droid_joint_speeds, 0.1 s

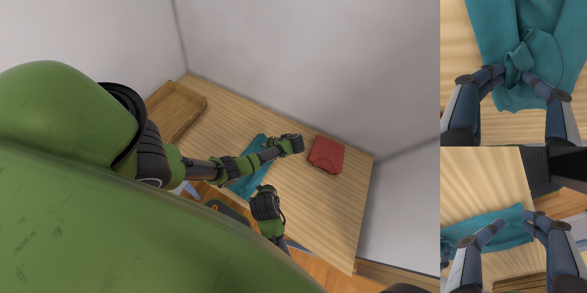R joints -54 -27 136 -33 -88 -112, 268 -50 102, 0 14 -99, -96 28 3, 28, tips 0 -23 145, 12 22 147, -12 22 146. L joints -33 25 67 -39 -105 -76, 546 -4 30, 0 0 -100, 22 98 0, 29, tips 0 24 145, 12 -22 146, -12 -23 146. Torso joints 658. Base. Camera 85 33 843, 38 25 -89, 55 -84 0

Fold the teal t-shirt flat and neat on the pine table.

[0.00, 0.00, 0.00, 0.00, 0.00, 0.00, 0.78, 0.000, 0.000, 0.000, 0.000, 0.000, 0.000, 0.000, 0.000, 0.000, 0.02, -0.02, 0.03, -0.01, 0.00, -0.03, 0.83, 0.000, 0.000, 0.000, 0.000, 0.014, 0.000, 0.000, 0.012, 0.000, 0.000, 0.000, 0.000, 0.00]
